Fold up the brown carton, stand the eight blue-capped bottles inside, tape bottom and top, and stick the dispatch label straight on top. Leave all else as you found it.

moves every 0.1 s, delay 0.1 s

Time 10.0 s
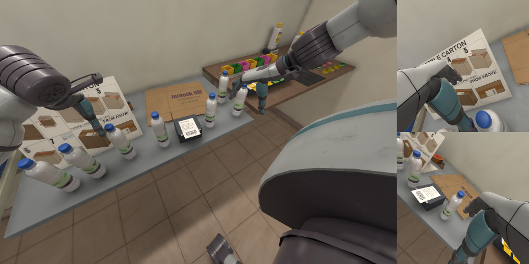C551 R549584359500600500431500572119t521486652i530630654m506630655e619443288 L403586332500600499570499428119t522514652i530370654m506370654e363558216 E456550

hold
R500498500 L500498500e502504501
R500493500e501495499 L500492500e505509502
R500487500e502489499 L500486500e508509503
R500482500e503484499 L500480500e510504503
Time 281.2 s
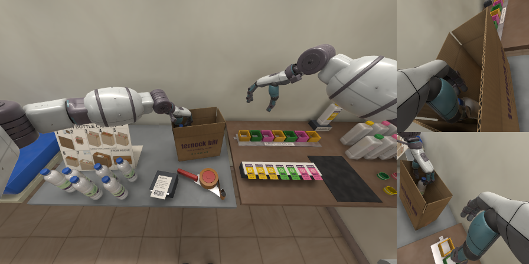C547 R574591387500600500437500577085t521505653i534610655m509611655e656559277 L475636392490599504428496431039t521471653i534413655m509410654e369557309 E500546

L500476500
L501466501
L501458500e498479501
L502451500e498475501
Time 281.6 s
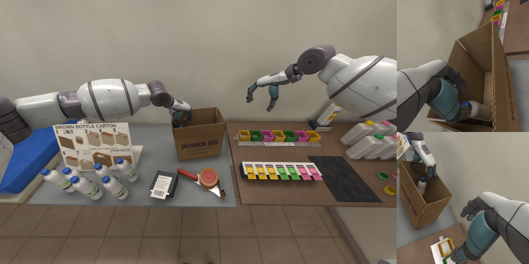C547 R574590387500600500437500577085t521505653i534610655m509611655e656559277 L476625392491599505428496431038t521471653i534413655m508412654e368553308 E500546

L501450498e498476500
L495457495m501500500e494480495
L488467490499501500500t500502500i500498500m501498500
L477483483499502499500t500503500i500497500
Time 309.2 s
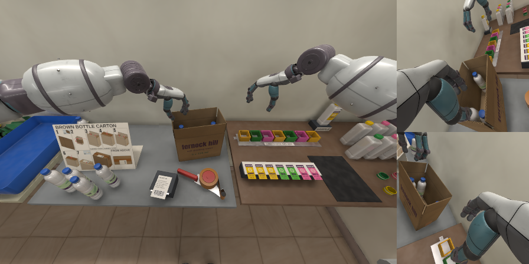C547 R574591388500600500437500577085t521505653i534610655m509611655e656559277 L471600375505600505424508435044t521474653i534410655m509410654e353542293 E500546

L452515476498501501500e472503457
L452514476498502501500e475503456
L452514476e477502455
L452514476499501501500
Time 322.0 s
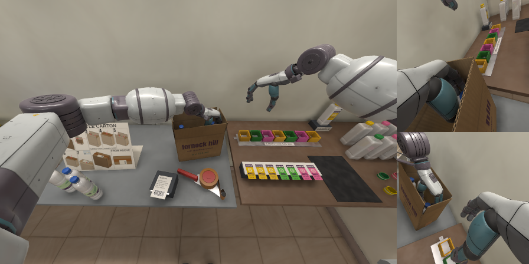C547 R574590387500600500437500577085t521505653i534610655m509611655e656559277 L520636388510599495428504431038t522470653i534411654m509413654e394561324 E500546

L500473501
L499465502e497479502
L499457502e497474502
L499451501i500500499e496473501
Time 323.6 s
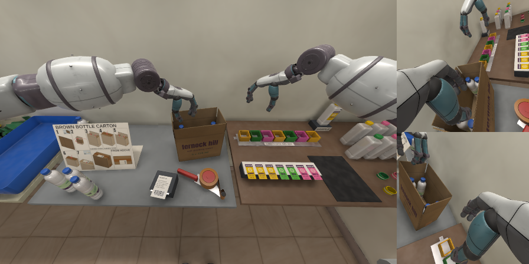C547 R574590388500600501437500577085t521505653i534610655m509611655e656559277 L481598371508600497426504433044t521474653i534410655m509410654e358541299 E500546

L451507477e468501456
L451511476500501501500
L452513476500501502500
L452511478500502502500
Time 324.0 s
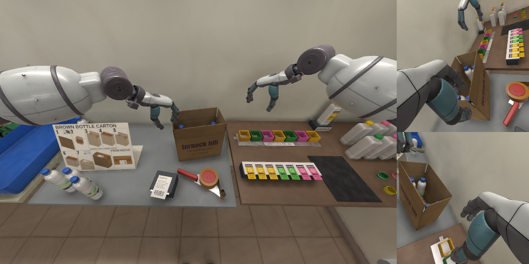C547 R574591387500600500437500577085t521505653i534610655m509611655e656559277 L460602360507600498424503435044t521474653i534410655m509410654e344542280 E500546

L452512478
L453513477
L453513477499501501500
L452512477500502501500
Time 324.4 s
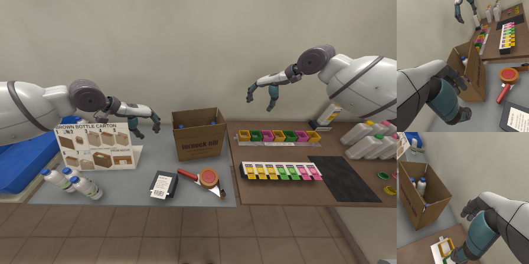C547 R574591387500600500437500577085t521505653i534610655m509611655e656559277 L440607350505600498423503436044t521474653i534410655m509410654e334544258 E500546

L452512477500502501500
L453512477500502501500
L453513477
L453513477500501501500
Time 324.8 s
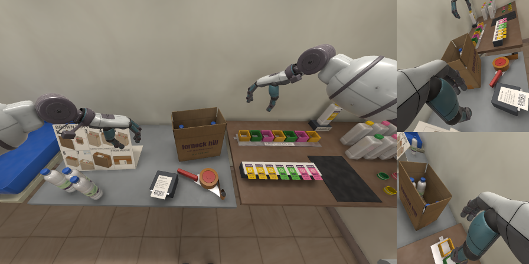C547 R574590387500600500437500577085t521505653i534610655m509611655e656559277 L419612340504600499421502438044t521474653i534410655m509410654e328543237 E500546

L452512477500501502500
L452512478
Re500500500 L452513478499502501500e500498462
L453513477500502501500
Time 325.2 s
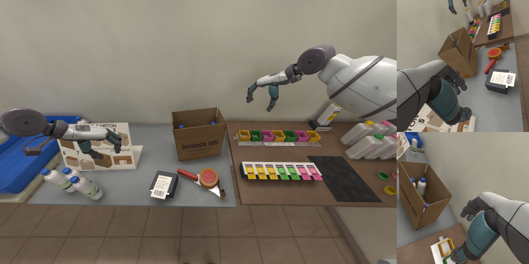C547 R574590388500600500437500577085t521505653i534610655m509611655e656559277 L398617330502600500420502439044t521474653i534410655m509410654e327540218 E500546

L453512478500501501500
L453512477500501501500
L454512478500502501500
L457511479
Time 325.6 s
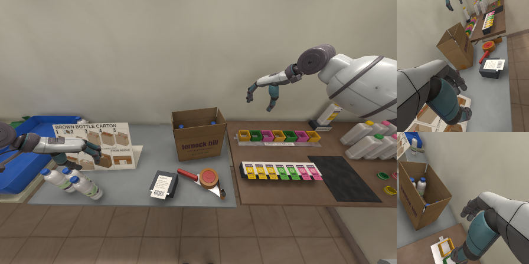C547 R574590387500600500437500577085t521505653i534610655m509611655e656559277 L378623320502600500419501441044t521474653i534410655m509410654e328539203 E500546

L464510483500501501500e503500482
L474507488e502502487
L485504493e501500494
L493502496499500501500e501500498
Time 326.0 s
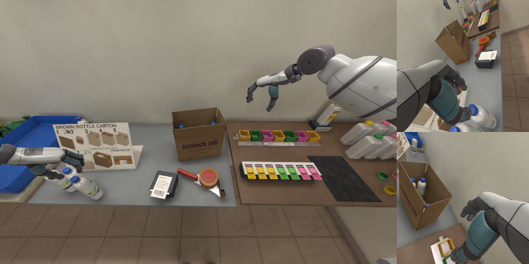C547 R574591388500600501437500577085t521505653i534610655m509611655e656559278 L362627313501600501418501443044t521475653i534410655m509410654e329539195 E500546

hold
L501500501
hold
hold
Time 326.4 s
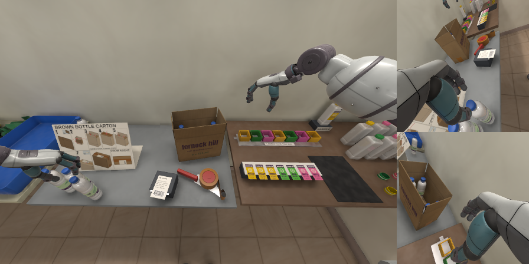C547 R574590387500600501437500577085t521505653i534610655m509611655e656558277 L360627311500600500418500443044t521475653i534410655m509410654e329538193 E500546

hold
hold
L500501500
hold
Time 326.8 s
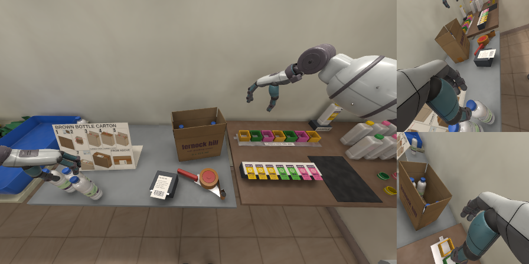C547 R574590387500600500437500577085t521505653i534610655m509611655e656559277 L361627311500600500418500443044t521475653i534410655m509410654e330538193 E500546

hold
hold
L500504500
L500509500
L500515499
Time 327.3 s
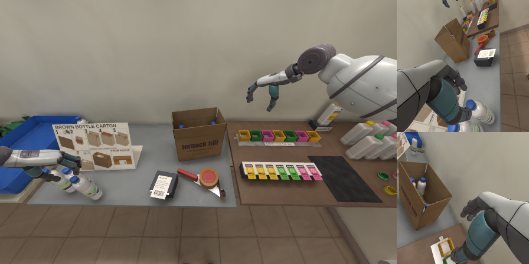C547 R574590387500600500437500577085t521505653i534610655m509611655e656559277 L361628311500600500418500443044t521475653i534410655m509410654e329539194 E500546

L500519499
L500519500
L500516500t500498500i500502500m500501500
L500511499t500495500i500505500m500505500
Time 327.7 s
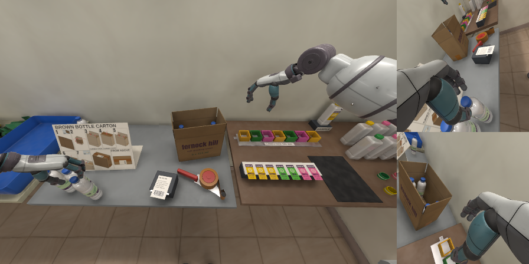C547 R574590387500600500437500577085t521505653i534610655m509611655e656559277 L360636311500600500418500443044t521474653i534410655m509410654e329539196 E500546

L500506499
L500503500t500496500i500505500m500505500
Lt500497500i500505500m500505500
Lt500497500i500505500m500505500
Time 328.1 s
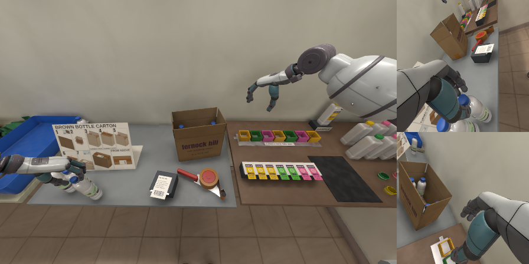C547 R574590387500600500437500577085t521505653i534610655m509611655e656559277 L360638310500600500418500443033t522469653i534416655m509416654e329539197 E500546

Lt500497500i500505500m500505500
Lt500497500i500505500m500505500
Lt500497500i500505500m500505500
Lt500496500i500505500m501500500
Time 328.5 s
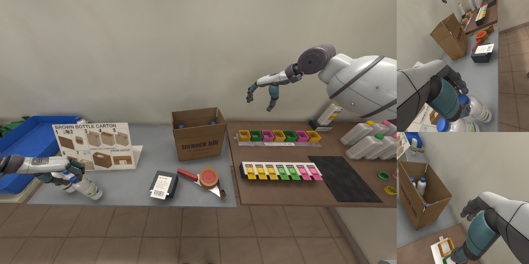C547 R574590387500600500437500577085t521505653i534610655m509611655e656559277 L360638310500600500418500443024t522466653i534422655m509422655e329539197 E500546

Lt500501500i500505500m500499500
Lt500495499i499502499m500504498
Lt501484496i498507497m499510496
Lt502478494i498509497m499511496
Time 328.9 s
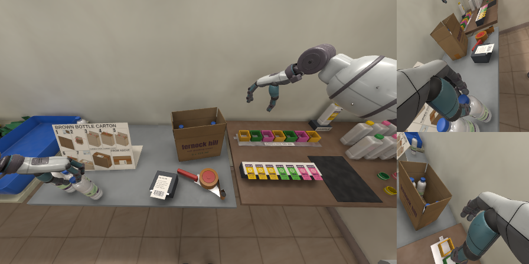C547 R574590387500600500437500577085t521505653i534610655m509611655e656559277 L360638310500600500418500443021t522465653i534425655m509422654e329539197 E500546

Li499509497
Lt502480494i499510497m500511496
hold
hold
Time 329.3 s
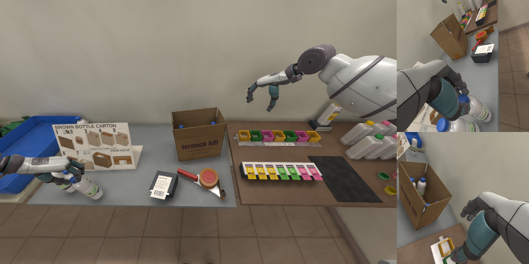C547 R574590387500600500437500577085t521505653i534610655m509611655e656559277 L360638310500600500418500443019t522463653i534426654m509423654e329539197 E500546

hold
hold
L500499500
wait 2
L500497500
L500493500
L502486501t502478493i498510496
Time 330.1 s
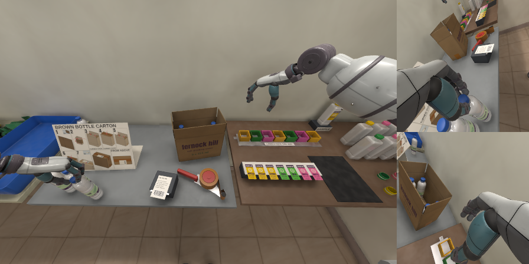C547 R574590387500600500437500577085t521505653i534610655m509611655e656558277 L361638310500600500418500443019t522464653i534426654m509423654e329539197 E500546

L505479503t502475492i497512496m499513495
L512470508500501500500t503473491i497513495m499515494
L521466512500502500500t503471490i497514495m499515493
L529466519500503500500
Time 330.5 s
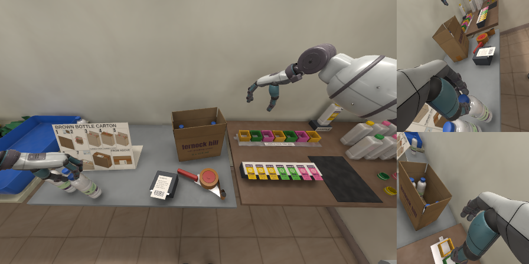C547 R574590387500600500437500577085t521505653i534610655m509611655e656558277 L363631312500600500418500443018t522463653i534426654m509423655e329538196 E500546

L535467523500503500500
L537466525500502500500
L539466524500502500500
L539466524500503500500
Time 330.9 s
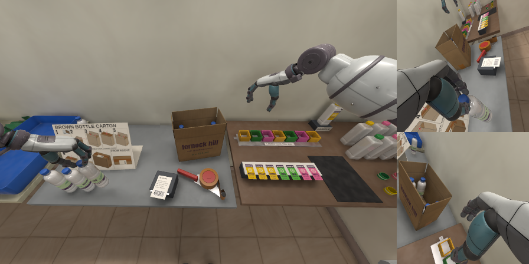C547 R574590387500600500437500577085t521505653i534610655m509611655e656558277 L377617321500600500416500447018t522463653i534426654m509423655e328538204 E500546

L539466524500503500500
L538466525500503500500
L538467525500503500500
L538467524500503499500
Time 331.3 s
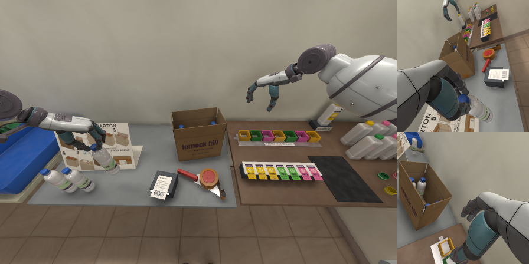C547 R574590387500600500437500577085t521505653i534610655m509611655e656558277 L393603332499600500413499450018t522463653i534426654m509423655e327540219 E500546

L538466524500503499500
L538466524501503500500e506496544
L539466524501502500500e508493544
L538465525501502500500e510492545
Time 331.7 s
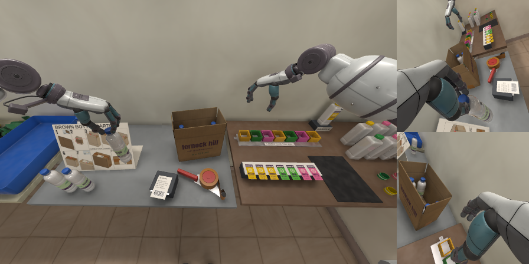C547 R574590387501600500437500577085t521505653i534610655m509611655e656558277 L409590343500600500411500454018t522463653i534426654m509423655e329540238 E500546

L538467524500503500500e512492546
L538467524500503500500e514491546
L538465525500503500500e516490545
L539466524500503500500e519488545
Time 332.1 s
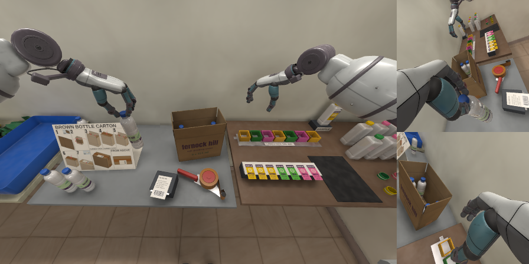C547 R574590387500600500437500577085t521505653i534610655m509611655e656558277 L426576354500600500409500458018t522463653i534426654m509423655e334536257 E500546

L539467524501502500500e521486543
L539468524501502500500e523486542
L539471525500503500500e525487542
L541476526500503500500e528487542
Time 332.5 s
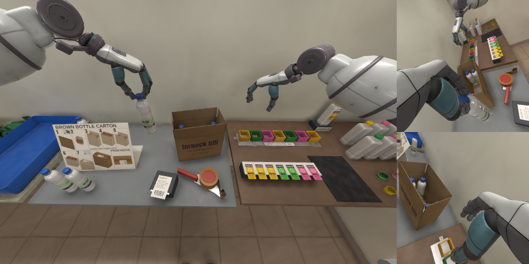C547 R574591388500600500437500577085t521505653i534610655m509611655e656559277 L442564365500600500408500461018t522463653i534426654m509423655e343531277 E500546

L543484527501503500500e530489541
L545490529501503499500e532491539
L546495529501503499500e535494539
L546497529501502500500e538493538
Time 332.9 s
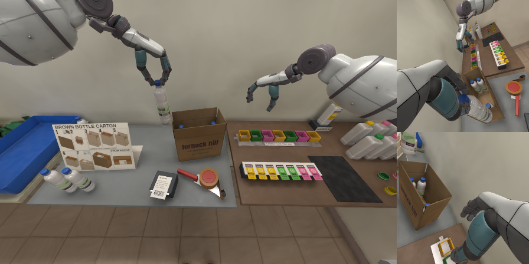C547 R574591387500600500437500577085t521505653i534610655m509611655e656559277 L460557377500600499406500466018t522463653i534426654m509423655e356526295 E500546

L545499529501502500500e539495536
L542497527501503500500e538496532
L538497524e535497527
L528498517501501500500e526498519
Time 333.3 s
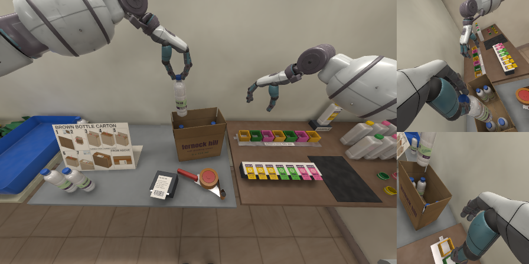C547 R574591387500600500437500577085t521505653i534610655m509611655e656558277 L480557390500600499405500470018t522463653i534426654m509423655e373524311 E500546

L517498510501501500500e516498511
L506497504e507499504
Le501499500
hold
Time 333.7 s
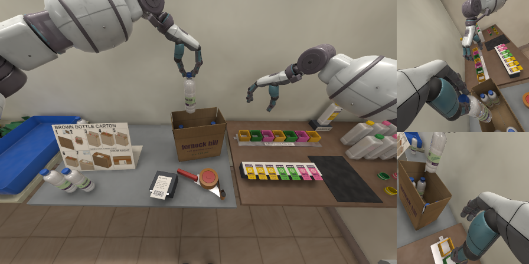C547 R574591387500600500437500577085t521505653i534610655m509611655e656558277 L489557395500600500404500471018t522463653i534426654m509423655e381524317 E500546

hold
L500503500
L501509500
L500521500
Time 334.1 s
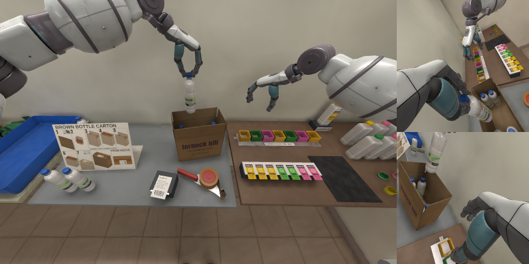C547 R574590387500600500437500577085t521505653i534610655m509611655e656559277 L488557396500600500404500471018t522463653i534426654m509423655e381524317 E500546

L500528500e496513499
L500535500e497515499
L500538502e497517500
L499540503e499518501
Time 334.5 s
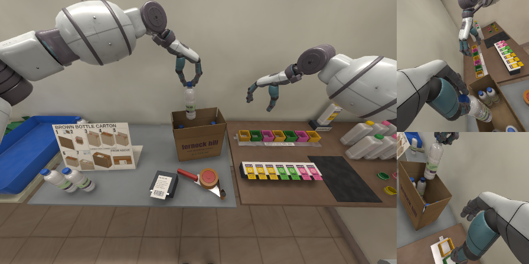C547 R574591387500600500437500577085t521505653i534610655m509611655e656559277 L488570396500600500404500471018t522463653i534426654m509423655e380530317 E500546

L499540504e499519501
L500534504e500516500
L500533502e501515500
L500531500e500515500
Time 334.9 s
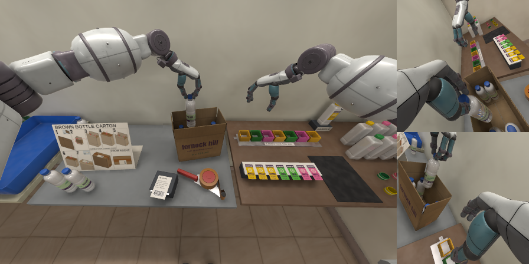C547 R574590387500600500437500577085t521505653i534610655m509611655e656558277 L488588397500600500404500471018t522463653i534426654m509423655e379538317 E500546

L500530500e500514500
L500531500e500515500
L500533500e501515499
L500536499e501517499
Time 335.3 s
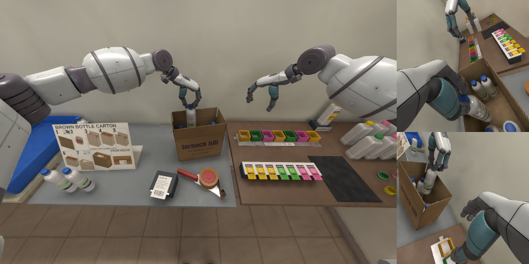C547 R574590387500600500437500577085t521505653i534610655m509611655e656559277 L488603398500600500404500471018t522463653i534426654m509423655e380545318 E500546

L500539499e502519500
L500542499e503520500
L500540500e503519500
L500534500e503516500
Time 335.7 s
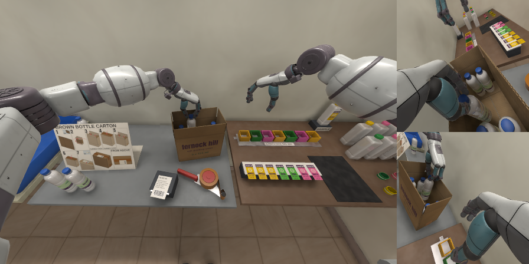C547 R574591387500600500437500577085t521505653i534610655m509611655e656559277 L488621398500600500404500471018t522463653i534426654m509423655e381554318 E500546

L500530499e503515500
L500520499e503510499
L500514500t501478493i498510496m499511495e502506499
L500509499t500492498i499503499m500504499e501503500
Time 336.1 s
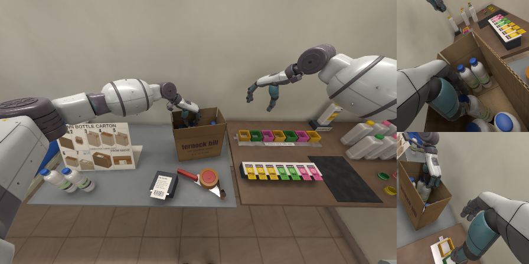C547 R574590387500600500437500577085t521505653i534610655m509611655e656558277 L488635398500600500404500471018t522463653i534426654m509423655e382560317 E500546

L500507498t500501500i500499500m500499500
hold
Li500499500
Lt500500499m500499500
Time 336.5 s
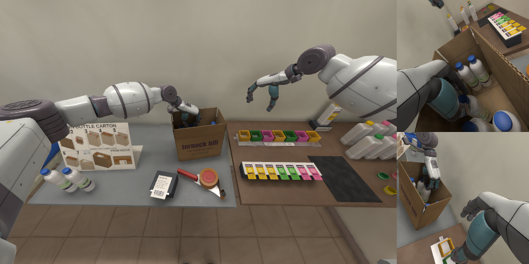C547 R574590387500600500437500577085t521505653i534610655m509611655e656559277 L488638398500600500404500471022t522466653i534424655m509422655e383562318 E500546

Lt500502500i500497500m500497500
Lt500506500i500491500m500492500
Lt500507500i500490500m500491499
Lt500504500m500495500
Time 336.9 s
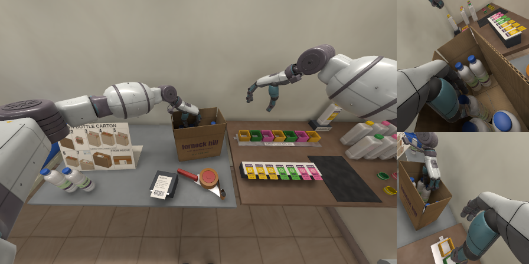C547 R574591387500600500437500577085t521505653i534610655m509611655e656559277 L488638398500600500404500471029t522468653i534420655m509418655e383562318 E500546

Lt499500500
Lt500498500
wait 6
L501496501
L501491500
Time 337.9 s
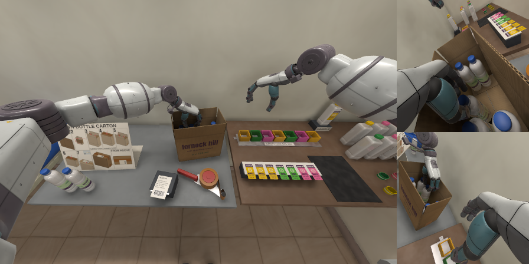C547 R574591387500600500437500577085t521505653i534610655m509611655e656559277 L488638398500600500404500471037t521471653i534413655m509413655e383562318 E500546

L500483500
L499477500
L500467500e496483500
L500460499e496479500
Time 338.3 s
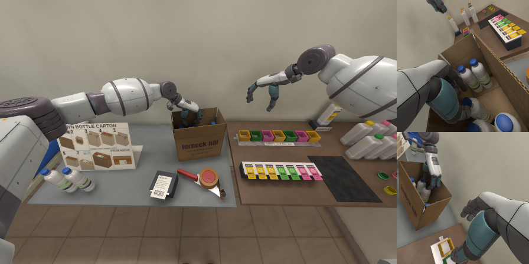C547 R574590387500600500437500577085t521505653i534610655m509611655e656559277 L488632398500600500404500471037t521471653i534413655m509413655e382559318 E500546

L500453498e495476500
L499451497e495477500
L495455495e492480497
L488462493t500502500i500498500m500498500e487482492
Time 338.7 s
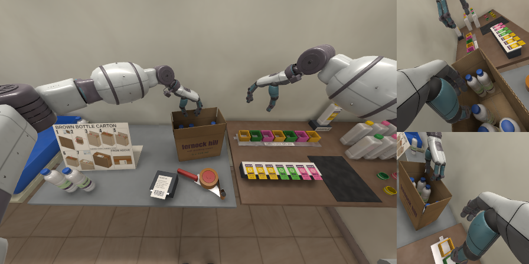C547 R574591387500600500437500577085t521505653i534610655m509611655e656559277 L488613398500600500404500471037t521471653i534413655m509413655e379549317 E500546

L476478488499499500500t500504500i500497500m500497500e478489485
L467491482499498500500i500497500e471496478
L458502479500497500500e465501471
R499498500500500500500 L454505478500497499500e463501466
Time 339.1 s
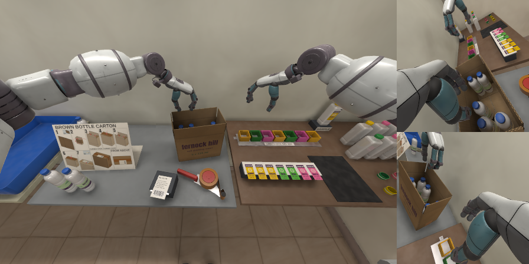C547 R574591387500600500437500577085t521505653i534610655m509611655e656559277 L479602392500600500405500469043t521474653i534411655m509410655e370544311 E500546

L453510476499497499500e464503464
L454510476499497500500e466503463
L454508477e468502462
L454509476499498500500e470501461
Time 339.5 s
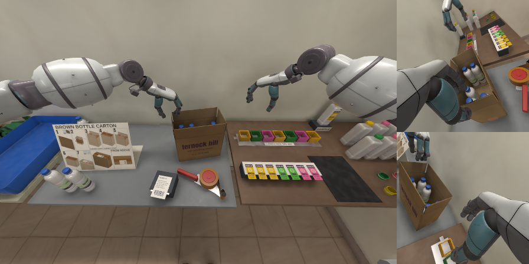C547 R574591387500600500437500577085t521505653i534610655m509611655e656559277 L459605382500600501406501465044t521474653i534410655m509410655e355545296 E500546

L453509476499497500500
L453508477500497500500
L453509477500497500500
L454510476499497501500
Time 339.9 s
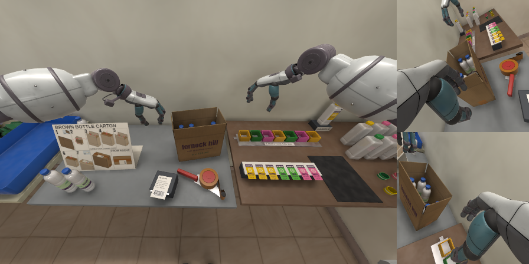C547 R574590387500600500437500577085t521505653i534610655m509611655e656559277 L439609372501600501408501461044t521474653i534410655m509410655e342546277 E500546

L454509476499497501500e481496459
L454509477499497500500e483495458
L453509477499497500500
L453509476500497500500
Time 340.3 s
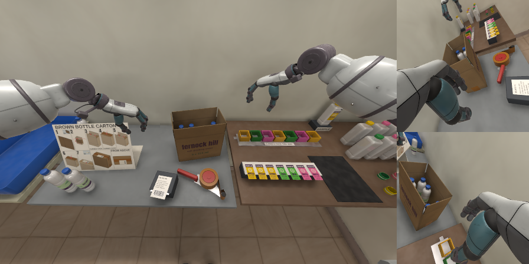C547 R574591387500600500437500577085t521505653i534610655m509611655e656559277 L419613361500600500410500457044t521474653i534410655m509410655e334545259 E500546

L453510476500497500500
L454509477499497500500
L454508477499497500500
L454509477
